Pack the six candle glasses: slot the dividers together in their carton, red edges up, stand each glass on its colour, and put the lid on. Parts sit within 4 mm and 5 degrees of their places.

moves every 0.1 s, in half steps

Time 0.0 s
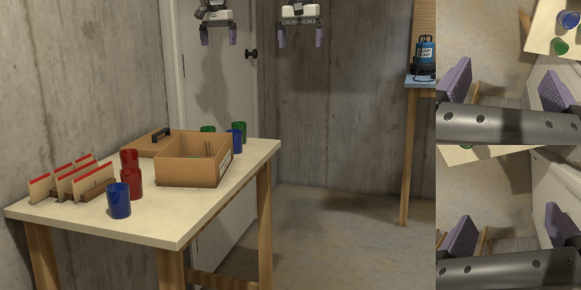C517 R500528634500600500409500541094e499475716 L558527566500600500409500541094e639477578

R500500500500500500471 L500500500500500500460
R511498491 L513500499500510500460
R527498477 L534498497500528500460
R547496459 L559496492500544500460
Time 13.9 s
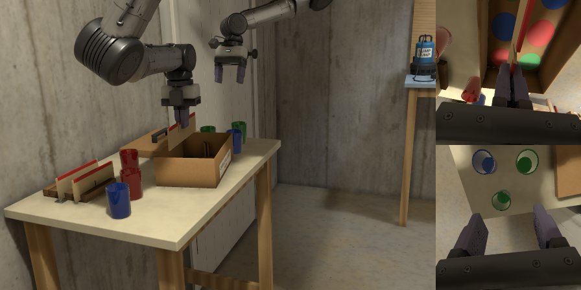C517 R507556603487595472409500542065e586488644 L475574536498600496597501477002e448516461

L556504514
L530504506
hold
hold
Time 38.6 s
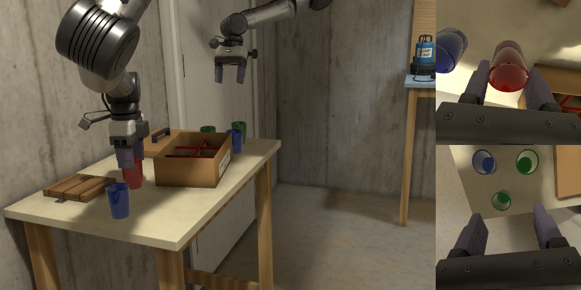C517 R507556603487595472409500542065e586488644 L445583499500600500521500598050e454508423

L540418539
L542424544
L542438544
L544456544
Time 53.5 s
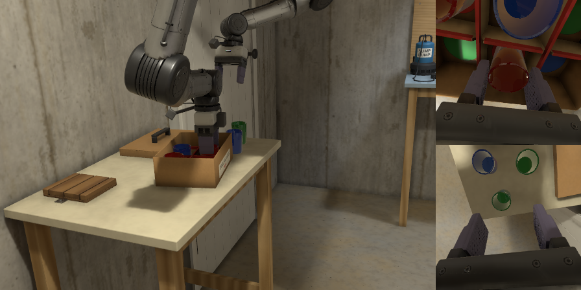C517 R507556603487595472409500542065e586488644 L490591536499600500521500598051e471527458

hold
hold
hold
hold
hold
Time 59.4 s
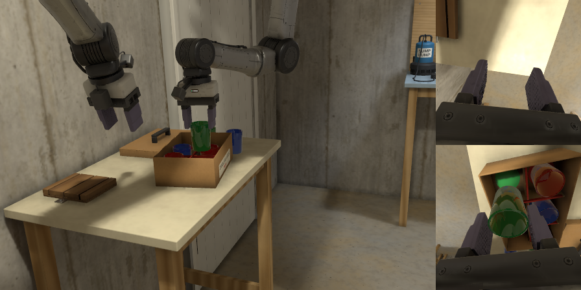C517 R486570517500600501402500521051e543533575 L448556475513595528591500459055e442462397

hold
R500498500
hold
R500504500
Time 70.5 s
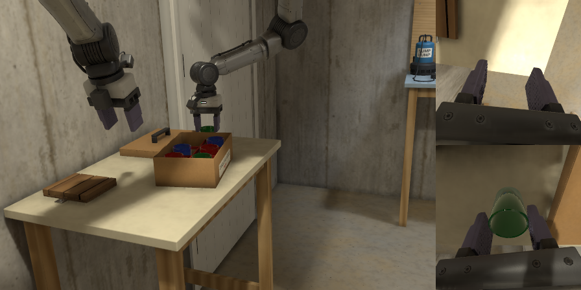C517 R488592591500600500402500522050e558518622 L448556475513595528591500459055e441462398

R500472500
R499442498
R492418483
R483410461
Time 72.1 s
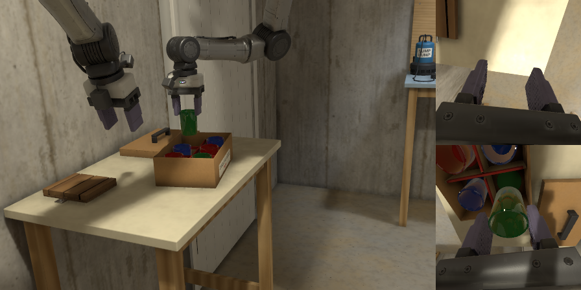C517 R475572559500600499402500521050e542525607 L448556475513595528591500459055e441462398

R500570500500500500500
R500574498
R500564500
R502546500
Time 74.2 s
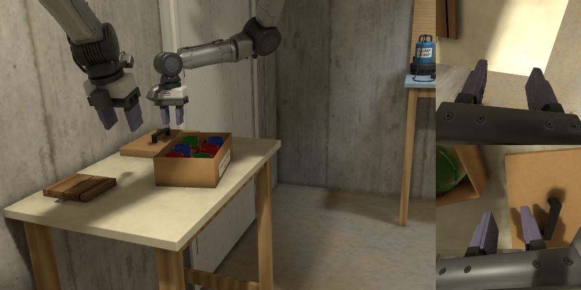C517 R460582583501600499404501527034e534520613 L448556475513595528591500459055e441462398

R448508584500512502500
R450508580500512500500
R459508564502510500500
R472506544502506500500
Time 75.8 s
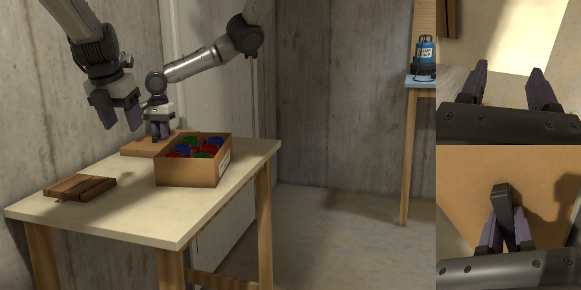C517 R448598603500600500407500537018e522518610 L448556475513595528591500459055e441462398

hold
hold
hold
R500474500
R500446500
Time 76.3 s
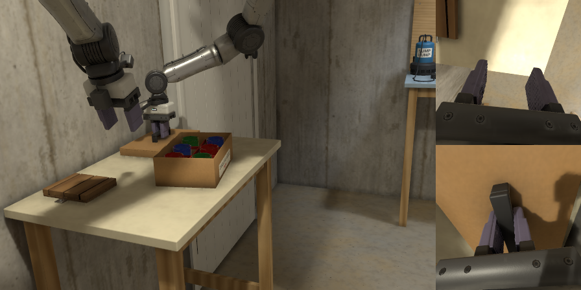C517 R448596602500600500407500537018e522518611 L448556475513595528591500459055e441462398

R504420493
R509408480
R519412457500496498500
R528426439
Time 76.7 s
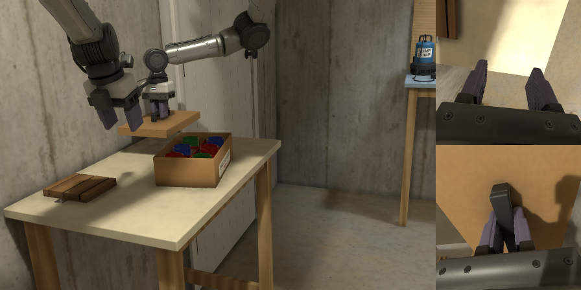C517 R450578598500600500407500536018e528516617 L448556475513595528591500459055e441462398

R537450421501494496500
R544472410499492496500
R545488404499492498500
R545498404500494498500
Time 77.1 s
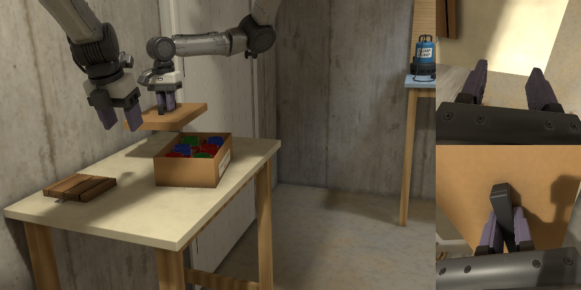C517 R459570580502600501405501531018e532519614 L448556475513595528591500459055e441462398

R546500402501494496500
R544500402499494496500
R543502404499494496500
R545502404500492498500e510524447
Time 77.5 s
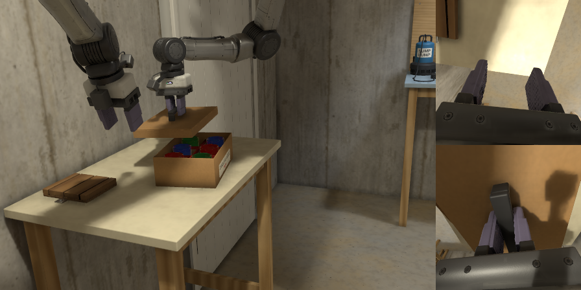C517 R468571559504600501404504527018e534524605 L448556475513595528591500459055e441462398

R545508406500492498500
R544514410500494498500
R533516428500496498500
R524514446499496498500
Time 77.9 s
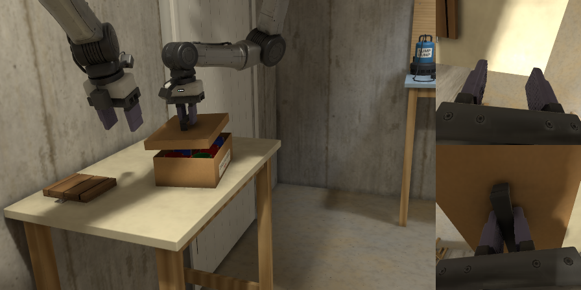C517 R477573540505600502403505523018e536528594 L448556475513595528591500459055e441462398

R513508474
hold
R500500500
hold
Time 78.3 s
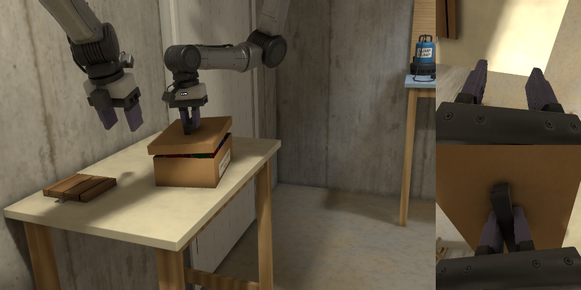C517 R479574537506600501403506522018e536529592 L448556475513595528591500459055e441462398

R500502500
R500510502
R500518502
R503518503502500500500
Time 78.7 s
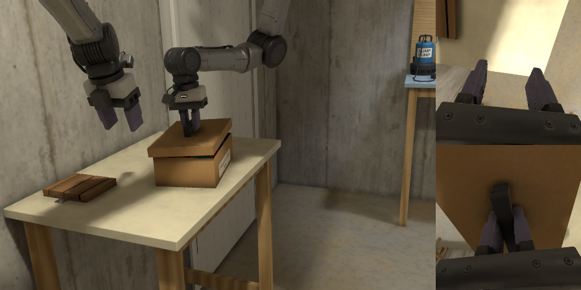C517 R479576537506600501403506522018e536529591 L448556475513595528591500459055e441462398

R507514504
R507512504
R503514503
R500518502497500503500
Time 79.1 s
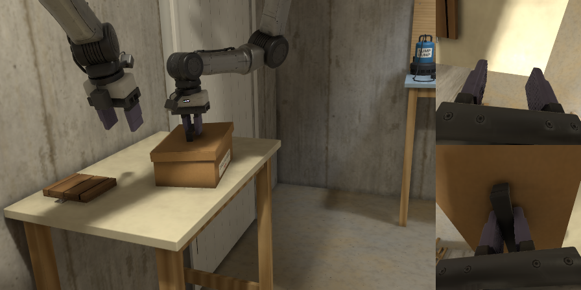C517 R480580537506600502403505522018e538529592 L448556475513595528591500459055e441462398

R500520500496500507500
R502520500498500508500
R502518499498500508500
hold
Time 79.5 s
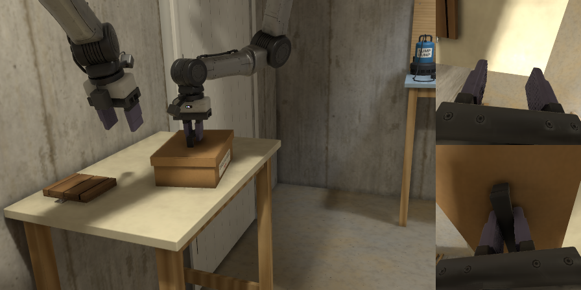C517 R480584537500600500402500522018e540529592 L448556475513595528591500459055e441462398

hold
hold
R500502500500500500514
hold
hold
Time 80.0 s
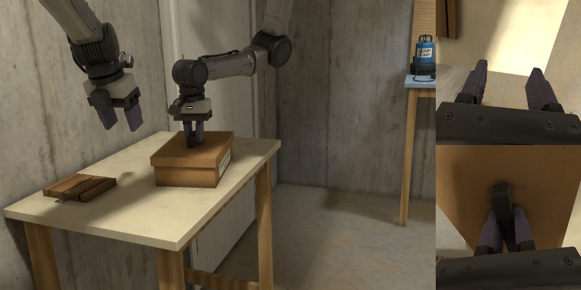C517 R480584538500600500402500522023e540529593 L448556475513595528591500459055e441462398

hold
hold
hold
R500494500
R500474500
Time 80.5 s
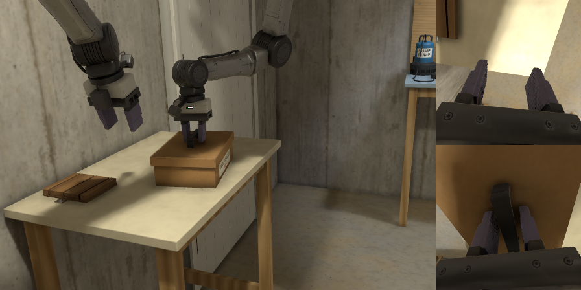C517 R480584537500600500402500522032e540529593 L448556475513595528591500459055e441462398

R501450502
R505430514
R511422528
R522428551
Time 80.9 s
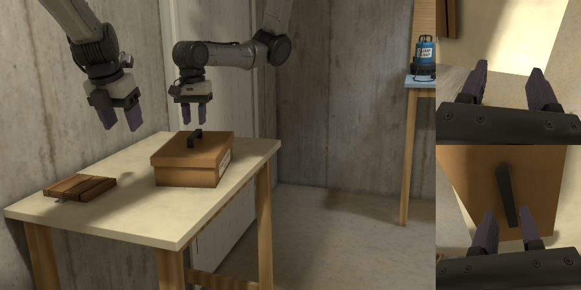C517 R482570540500600500402500522032e541528597 L448556475513595528591500459055e441462398

R530440568
R529456563
R519470546
R509484523
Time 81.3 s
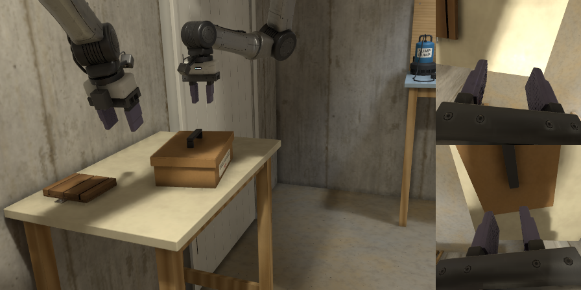C517 R487560553500600500402500522032e546525608 L448556475513595528591500459055e441462398

hold
hold
hold
hold
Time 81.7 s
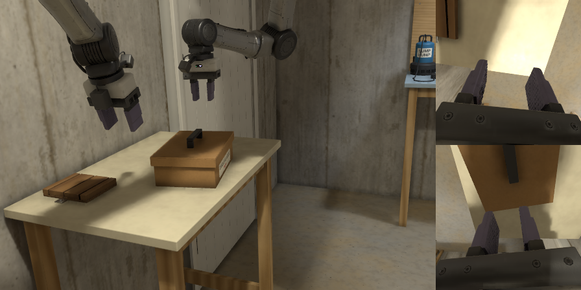C517 R487559553500600500402500522032e547525609 L448556475513595528591500459055e441462398

hold
hold
hold
hold
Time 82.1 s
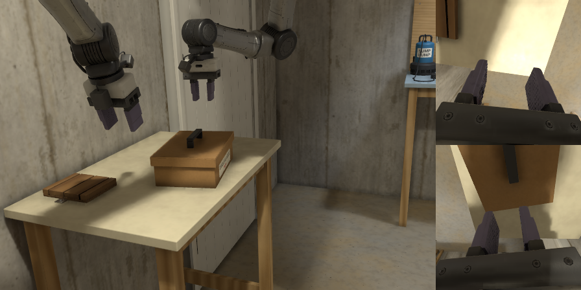C517 R487559553500600500402500522032e547525609 L448556475513595528591500459055e441462398

hold
hold
hold
R502500500
done
